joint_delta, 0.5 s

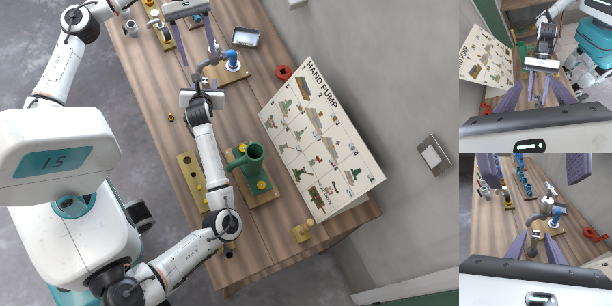R joints 68 -6 -69 77 -134 58 21, 543 248 134, 43 64 -64, 83 -56 0, 47. L joints 103 44 -94 47 -35 104 -88, 533 252 279, -17 -75 -64, -98 22 0, 75. Torso joints 289. Base. Camera 212 -410 1375, 20 31 -93, 85 -53 1

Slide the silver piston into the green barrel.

R501500500499501500500462 B500500500
